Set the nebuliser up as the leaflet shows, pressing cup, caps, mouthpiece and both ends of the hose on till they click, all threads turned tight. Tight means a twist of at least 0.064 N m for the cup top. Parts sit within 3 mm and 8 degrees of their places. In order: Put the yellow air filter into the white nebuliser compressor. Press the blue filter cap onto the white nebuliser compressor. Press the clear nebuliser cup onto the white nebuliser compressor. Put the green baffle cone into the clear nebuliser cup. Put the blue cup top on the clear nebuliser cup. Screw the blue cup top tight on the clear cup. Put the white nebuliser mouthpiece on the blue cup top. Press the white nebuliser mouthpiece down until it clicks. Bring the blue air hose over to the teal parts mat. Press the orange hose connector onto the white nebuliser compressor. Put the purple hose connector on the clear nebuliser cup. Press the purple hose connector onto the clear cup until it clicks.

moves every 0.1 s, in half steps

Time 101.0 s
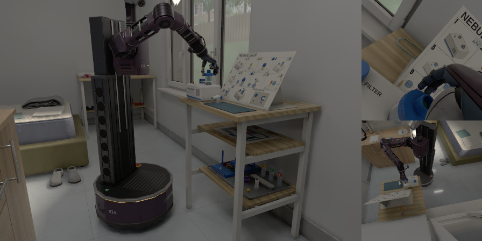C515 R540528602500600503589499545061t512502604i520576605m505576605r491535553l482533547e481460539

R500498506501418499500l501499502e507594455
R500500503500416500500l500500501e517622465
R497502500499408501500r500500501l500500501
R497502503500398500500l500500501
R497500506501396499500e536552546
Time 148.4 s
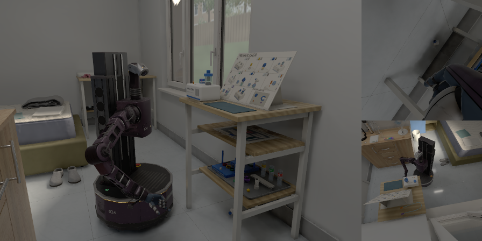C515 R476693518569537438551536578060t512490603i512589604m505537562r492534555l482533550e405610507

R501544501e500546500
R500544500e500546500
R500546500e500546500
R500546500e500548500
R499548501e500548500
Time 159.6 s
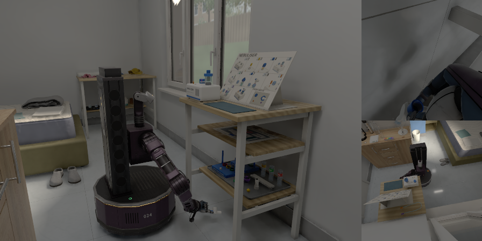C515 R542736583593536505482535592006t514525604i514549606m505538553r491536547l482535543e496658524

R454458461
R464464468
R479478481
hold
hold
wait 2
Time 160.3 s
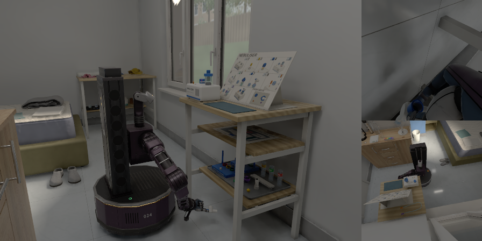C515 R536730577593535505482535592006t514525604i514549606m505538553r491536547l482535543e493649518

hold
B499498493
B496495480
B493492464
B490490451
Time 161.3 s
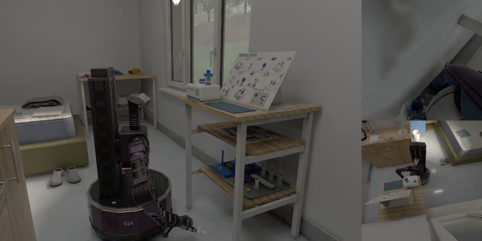C515 R513730530590535474513535593006t514525604i514549606m505538553r491536547l482535543e457649490

B486486432
B487487440
Rt500521492r500501500 B490489449
B493492462
B495496476
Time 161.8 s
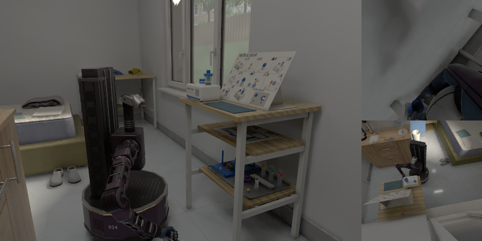C515 R493730507583535458530535589006t512525604i514550606m505538553r491536547l482535543e427649477

hold
hold
hold
hold
hold
hold
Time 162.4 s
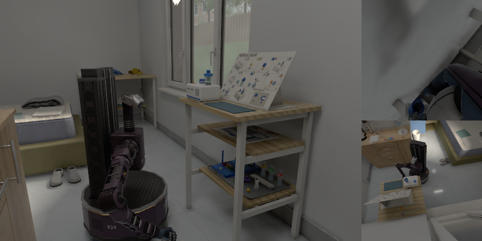C515 R492730506583535457531535588005t511526604i514550606m505538553r491536547l482535543e425649477

R500494500
R500486500t504521493i503479491e500486500
R500476500e500476500
R501466501e501468501
R501460501e500460500
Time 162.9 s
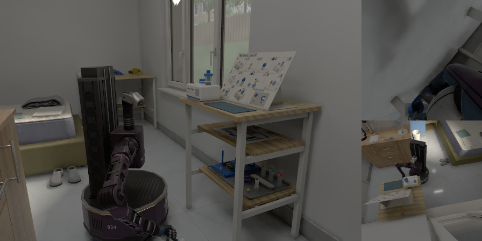C515 R492726506583535457531535588005t512526604i515550606m505538553r491536547l482535543e425645477

R500450500t505521492e499452499
R500446500e497448497
R500446500e499450499
R500454500e500454500
R499454501e500454500
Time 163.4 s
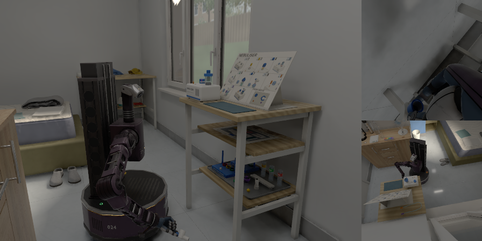C515 R492713506583535457531535588005t513526604i515550606m505538553r491536547l482535543e425632476

R500456503e500458500
R501458501e500460500
R500462500e500462500
R500460500e500460500
R500460500e500460500
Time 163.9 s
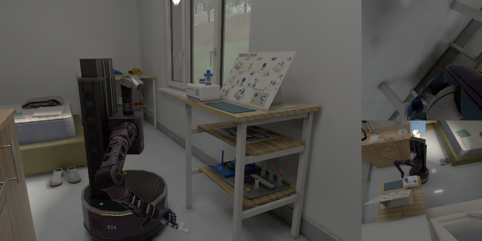C515 R492703506583535457531535588005t514526604i515550606m505538553r491536547l482535543e425622476

R500458500e500460500
R500458500e500460500
R501460501e500460500
R501458501e501460501
R500456500e500456500
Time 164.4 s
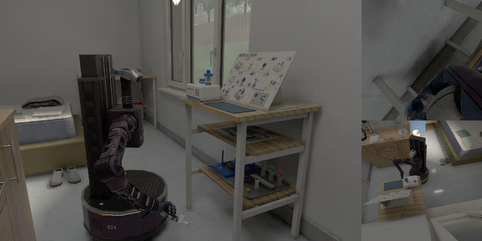C515 R492692506583535457531535588005t514526604i515550606m505538553r491536547l482535543e425612476

R500456500e500458500
R500460500e500460500
R501460501e501462501
R500460503e501460501
R499454501e500456500
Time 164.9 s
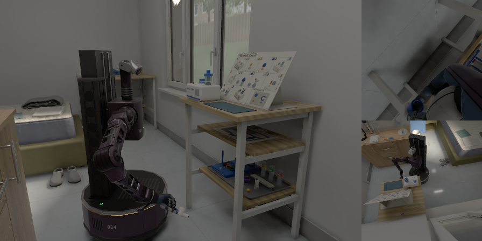C515 R492682506583535457531535588005t514526604i515550606m505538553r491536547l482535543e425601476

R500456500e500456500
R500456500e500456500
R501454501e500456500
R500456500e500456500
R500456500e500456500
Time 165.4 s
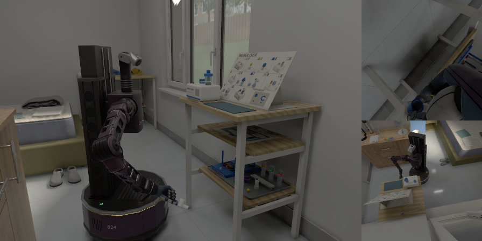C515 R492671506583535457531535588005t514526604i515550606m505538553r491536547l482535543e425590476

R500460500e500460500
R500466503e501466501
R500474503e501472504
R501484501
R500494500
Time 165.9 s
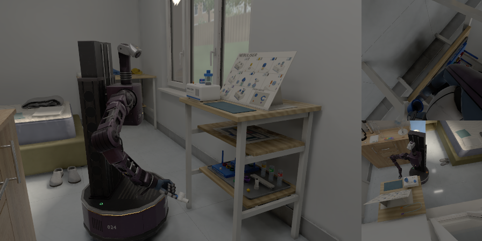C515 R492663506583535457531535588005t514526604i515550606m505538553r491536547l482535543e425582477

hold
hold
hold
hold
R501494501
R501488501e500488500
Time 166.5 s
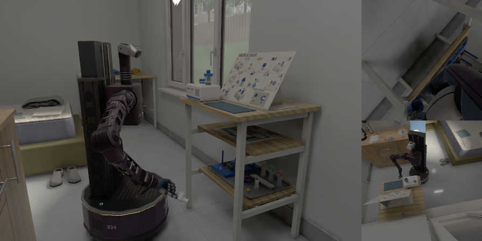C515 R492663506583535457531535588005t514526604i515550606m505538553r491536547l482535543e425582477

R500478500e500478500
R500468500t504521492e500468500
R499460501e500460500
R500452503e500454500
R501444501e499448499
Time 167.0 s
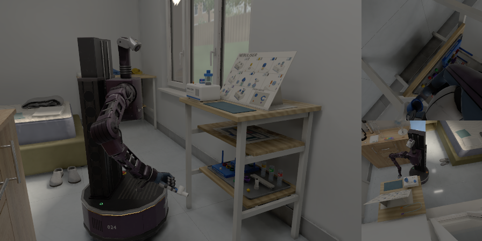C515 R492654506583535457531535588005t515526604i515550606m505538553r491536547l482535543e425573477

R501442501e497446497
R501448501e499450499
R499452501e500452500
R500452500e500452500
R501452501e500454500
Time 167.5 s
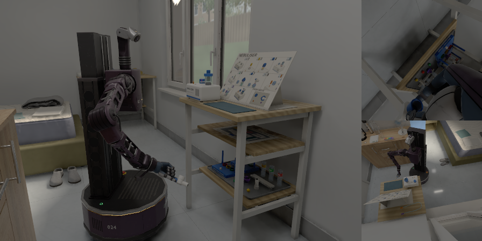C515 R492641506583535457531535588005t516526604i515550606m505538553r491536547l482535543e425560476

R501456501e500456500
R500456503e500456500
R500456500e500456500
R501454501e500454500
R500452500e500452500
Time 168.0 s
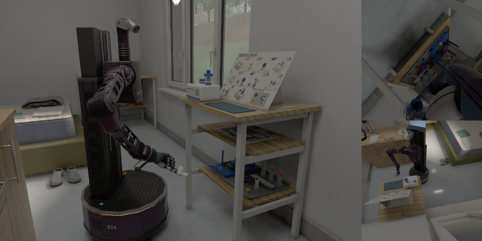C515 R492629506583535457531535588005t516526604i515550606m505538553r491536547l482535543e425549476

R500450503e500452500
R501454501t501521492e500454500
R501454501e500456500
R500458500e500458500
R499458501e500458500
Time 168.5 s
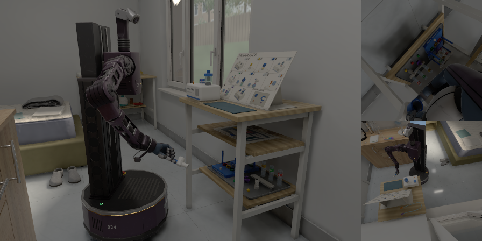C515 R492617506583535457531535588005t515526604i515550606m505538553r491536547l482535543e425537476

R501456501e500458500
R501456501e500458500
R500458500e500458500
R499458501e500458500
R500460503e501460501
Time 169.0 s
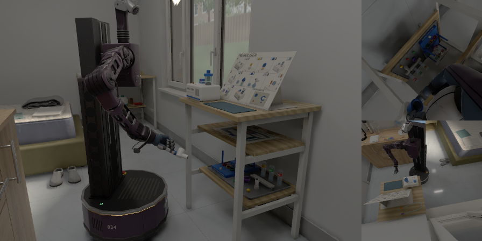C515 R492607506583535457531535588005t515526604i515550606m505538553r491536547l482535543e425527476

R500456503e500456500
R501456501e500456500
R501460501e501460501
R501470501e503468503
R501480501e501478501
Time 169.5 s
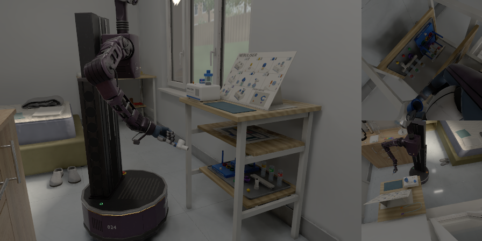C515 R492597506583535457531535588005t515526604i515550606m505538553r491536547l482535543e425517477

hold
R499496501
Rt501520492i503478490
hold
hold
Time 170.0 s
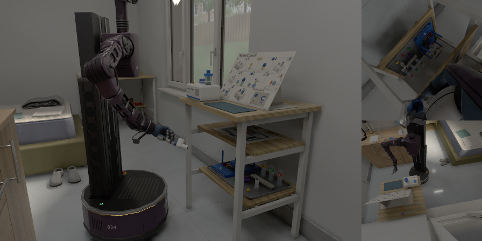C515 R492597506583535457531535588005t515526604i513550606m505538552r491536547l482535543e425516477

R503482511514506498500
R501466521530512497500
R502456528540514495500
R503454530544516494500t500520492
R505450531550518494500
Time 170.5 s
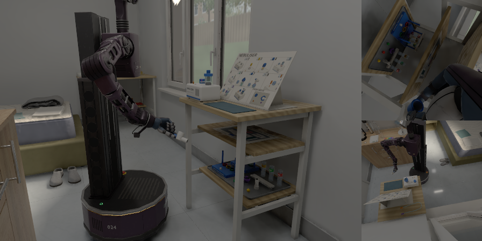C515 R492588512580545460541507591005t515526604i513550606m505538552r491536547l482535543e424512476

R503450533554518496500
R505448534557518496500
R509446536561520495500
R510446537565522496500
R512448536568522496500
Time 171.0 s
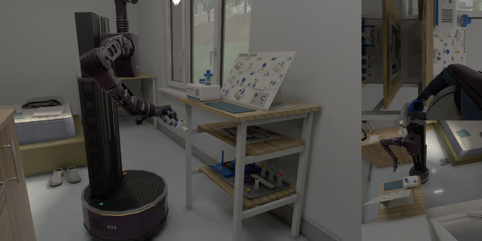C515 R494576520575561474556461573005t514526604i513550606m505538552r491536547l482535543e423509475

R512448536572520495500
R515450536575520495500
R517454536576522496500t500520493
R519456534576522496500
R519460534578522495500
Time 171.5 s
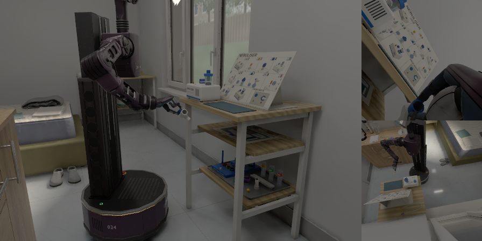C515 R497564530575566503564427523006t513526604i513550606m505538552r491536547l482535543e423511475

R522462535581520495500
R523466533581520495500
R525468532579522494500
R527472532579522494500e521552522
R529476530579520494500e519558529
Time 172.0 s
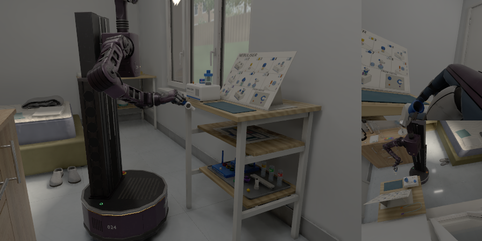C515 R504555539581550531559431458006t512525604i513550606m505538552r491536547l482535543e426522479

R530480532578520492500e507570537
R529484530577522491500e492588549
R530486529572522489500e481596565
R532490528572522489500e474600580
R533492526567522489500e473596594
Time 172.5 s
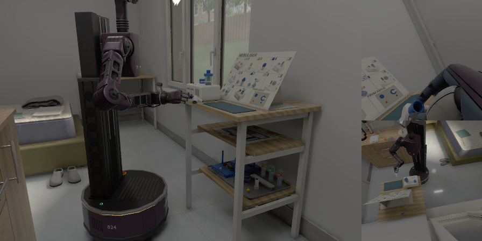C515 R512551546590519539543470415006t512525604i513550606m505538552r491536547l482535543e425544493

R532496525564522489500e479588603
R532498525560520487500e489578604
R530500523557520487500e502562598
R529500522553520489500e504552601
R529500519550520489500t503521492e509542599
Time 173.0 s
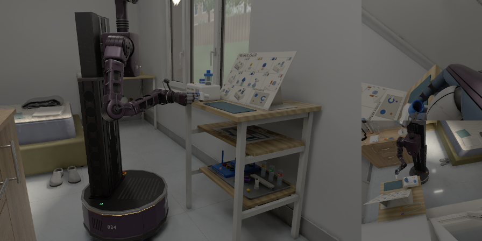C515 R520550551597493525525514404006t512525604i513550606m505538552r491536547l482535543e422562519

R528502518544518488500
R525502518537516490500
R515502510523510495500
hold
hold
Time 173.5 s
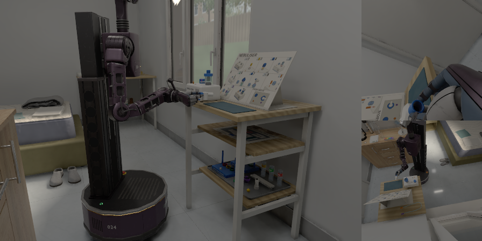C515 R524550553598483513518534408005t512526604i513550606m505538552r491536547l482535543e425567533

hold
R514504503506496497500
R530510505511492495500
R540514504514490492500
R540516504514490492500t504521493
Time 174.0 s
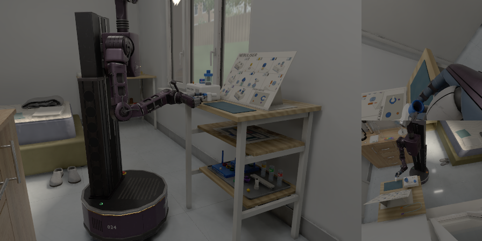C515 R529552553596478516524540412005t512526604i513550606m505538552r491536547l482535543e428567533

R528520504511494495500
R517524503507496499500
R508524503
R504520504
R501516504
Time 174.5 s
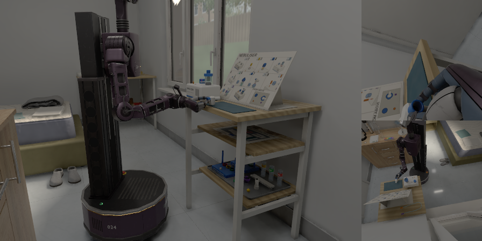C515 R533557554595476518527544414006t513525604i513550606m505538552r491536547l482535543e430567533

R500512503
hold
hold
hold
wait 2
R500502503
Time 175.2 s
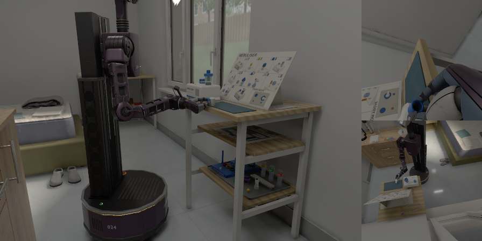C515 R533558554596476518527544414006t513525604i513550606m505538552r491536547l482535543e430567533

hold
hold
hold
hold
R501502501
hold
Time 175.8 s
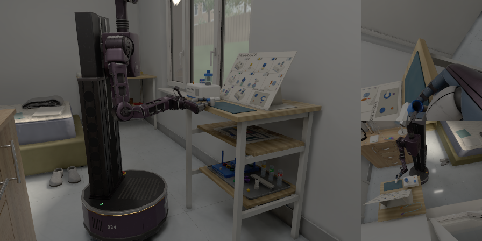C515 R533559554596476518527544414006t513525605i513549606m505538552r491536547l482535543e430567533

hold
hold
Rt501511497i502489496
Rt499500500i500500501
Rt500498500i500502500
Rt500496500i499504500
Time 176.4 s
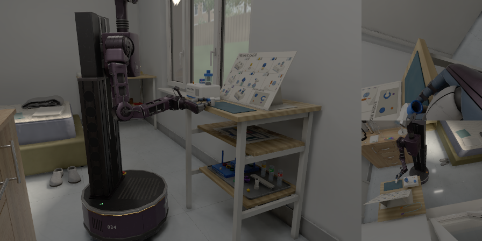C515 R533559554596476518527544414009t513522605i513551606m505538552r491536547l482535543e430567533

Rt500491500i499512499m500500502r500500501l500500501
Rt500491499m500497504r500500503l500498504
Rt500496499i500507499m500499506r500499504l500499503
Rt499501500m500500505r500498506l501498505
Rm500501505
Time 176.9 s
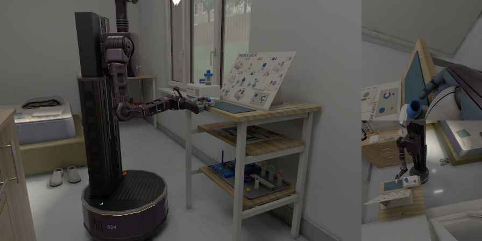C515 R533559554596476518527544414020t513516604i512561605m505536559r491535552l482533547e430567533

Rm500500504l501499503
R500500503t500501500m500500503r500500502
Rl500500501
hold
hold
R486500497
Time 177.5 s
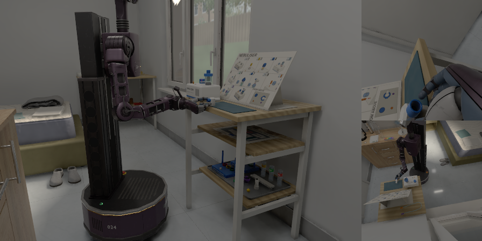C515 R533559554596476518527544414019t512517605i513561605m505536562r491534555l482532550e430567534

R473500492r500499500
R465498489
R465492486
R469474479
R477454472
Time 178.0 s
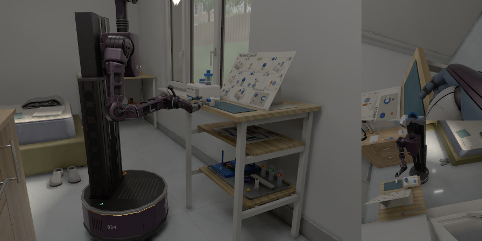C515 R525556550596476518527544414019t512517605i513561605m505536562r492533555l482532550e423566529

R480430464e494486459
R483416459e503484451
R483406456e510480449
R484408457
R487424466
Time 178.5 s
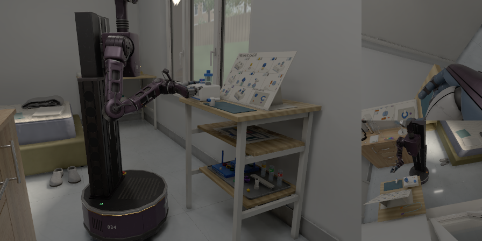C515 R521537540596477518527544414019t512517605i513561605m505536562r492533555l482532550e423562518

R491442473e508492482
R495468486
hold
hold
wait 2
Rt500497501i500504502m500500504
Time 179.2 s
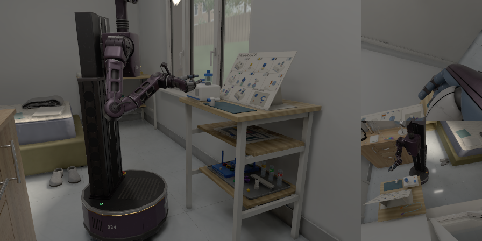C515 R519529536596476518527544414019t512517605i513561605m505536562r492533555l482532550e425560515

Rt500489501i501512502m499501517
Rt500479500i503519500m498519535
Rt500476498i506521498m499543538
Ri505516497m501545525
Rt500490498i505509498m502537508
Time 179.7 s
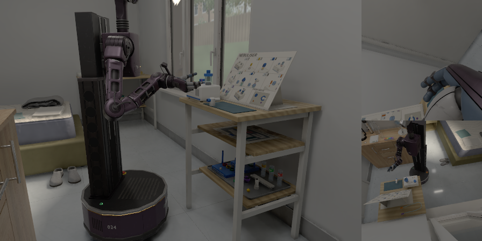C515 R519529536596476518527544414065t512495605i517583605m504562602r492533555l482532550e425560515

Rm501519500
hold
Rm500503500
R504498507497498500500
R511494517490492498500
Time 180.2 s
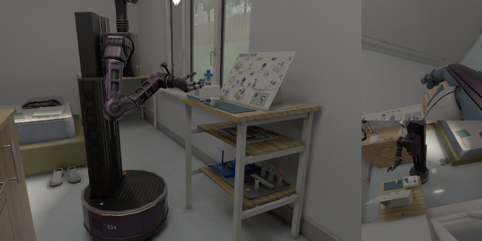C515 R519529537595476518527543414081t512489603i520589604m505590605r492533555l482532550e425560515

R519486532482484498500
R527480549472476496500
R535476566460470496500e543488484
R539474582451464494500e551484482
R537472594439458491500e559476475
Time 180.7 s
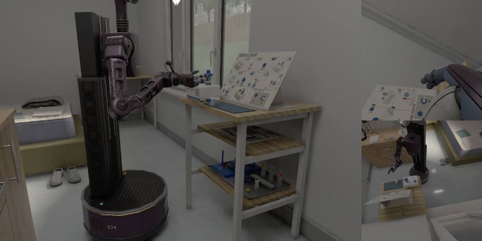C515 R526524551588482544547518413081t512489603i520589604m505590605r492533555l482532550e434558512

R533472604428454485500e566466465
R527478610417450479500e570456461
R520488608410450475500e572444457
R511498602402450469500e573434455
R506510588398452462500e569424454
